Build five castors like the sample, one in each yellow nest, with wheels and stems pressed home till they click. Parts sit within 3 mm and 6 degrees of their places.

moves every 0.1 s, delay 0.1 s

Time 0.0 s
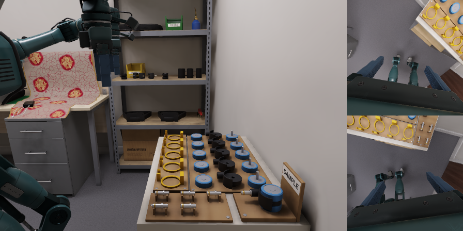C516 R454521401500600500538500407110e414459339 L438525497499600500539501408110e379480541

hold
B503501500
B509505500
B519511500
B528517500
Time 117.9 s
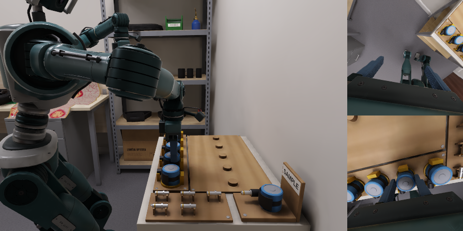C516 R499585427501600499498499400049e481511355 L441525533499600500540500408110e387486582

hold
hold
hold
hold
hold
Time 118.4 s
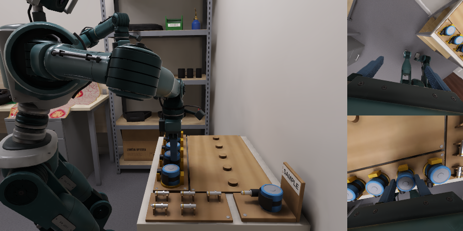C516 R499584427501600499498499400049e481511355 L441525533499600500539500408110e387486582

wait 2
R500503500
R500505500500500500510
R500504499500500500506
hold
R500500500
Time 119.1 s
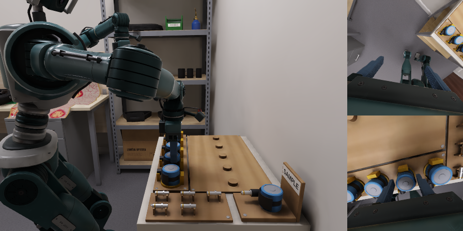C516 R499586427501600499498499400057e481511355 L441525533499600500539500408110e387486582

R500499500
R500493500
R500486500
R499483496500500501500
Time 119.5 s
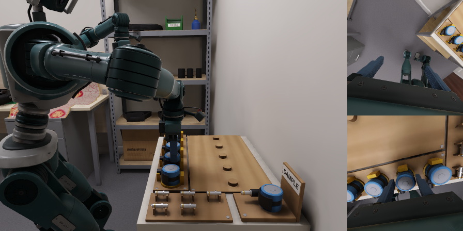C516 R499584426501600499498499400055e481511355 L441525533499600500539500408110e387486582

R497484489500500503500
R494490474500500508500
R490497458500500512500
R488500449500500514500
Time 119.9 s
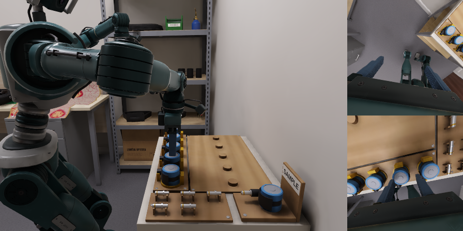C516 R497578421495600499498499400055e477509350 L441525533499600500539500408110e387486582

R487500446500500515465
R487500446500500515500
R488502448500500514500
R491510462499500510500
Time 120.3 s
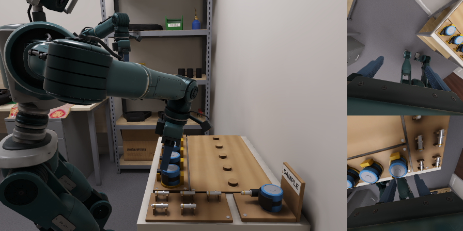C516 R491578398473596501498500400043e462508337 L441525533499600500539500408110e387486582

R495518478499500506500
R498519491
R499514498
R500507500
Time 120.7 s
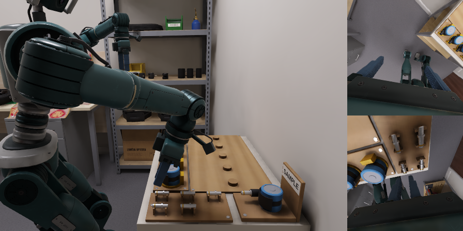C516 R487584387463593501498500400020e458508335 L441525533499600500540500408110e387486582

hold
hold
hold
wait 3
R500507500
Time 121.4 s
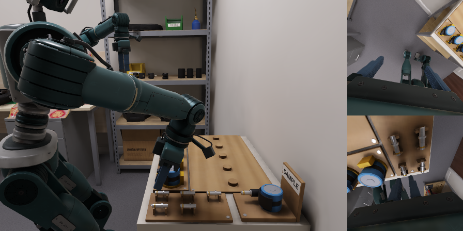C516 R487586387463593500498499400020e458508335 L441525533499600500539500408110e387486582

R500513500500500501500
R500513500
R501510500500500500480
R501507500
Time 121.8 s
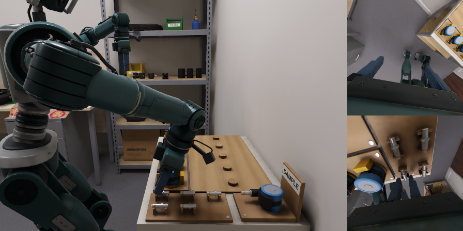C516 R487590387462593500498499400020e460509336 L441525533499600500539500408110e387486582

hold
hold
hold
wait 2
R500495500
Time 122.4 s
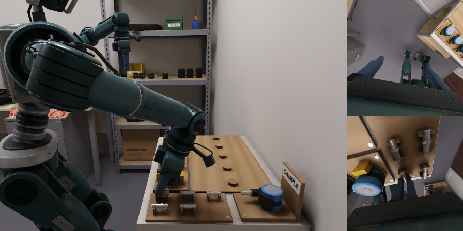C516 R488591387463593500498499400009e460510336 L441525533499600500539500408110e387486582

R500487501
R499475507
R497468517
R496476532
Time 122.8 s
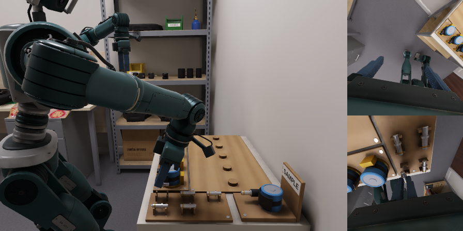C516 R488584389463593501498500400009e459509335 L441525533499600500539500408110e387486582

R495489545e527499518
R494497551500500501500
R494499553
R493500553
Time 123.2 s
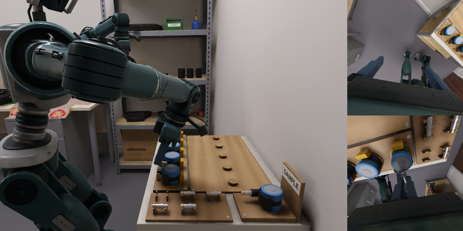C516 R486579408463593500498499400009e469508342 L441525533499600500539500408110e387486582

R494500552
R494500552
R494500551e527501543
R495500551e524501545
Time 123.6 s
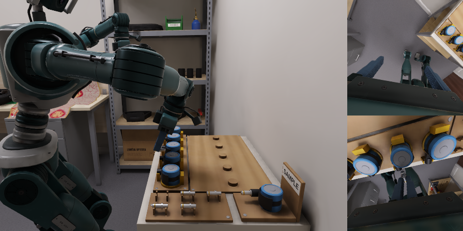C516 R484579431463593500498499400009e483511358 L441525533499600500539501408110e387486582

R495499552
R494500552
R494500552
R494500552
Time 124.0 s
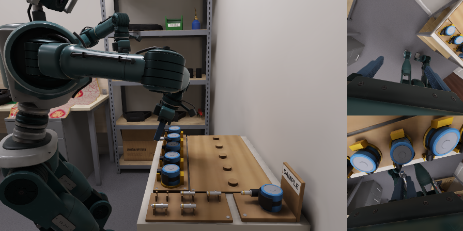C516 R482579457463593500498499400009e494513383 L441525533499600500539501408110e387486582

R494500552500500500500
R494502552
R495504551e499504549
R495509549e496503548
